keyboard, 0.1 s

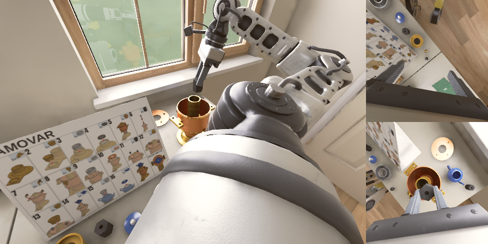R 58 230 469, -29 96 -2, -10 -1 100, 32. L -361 207 -31, 0 100 0, -41 0 -91, 110. Base. Head -66 43. Camera 526, 0 69 73, 100 0 0

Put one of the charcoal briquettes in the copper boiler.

R> a2 f4 s4 x10
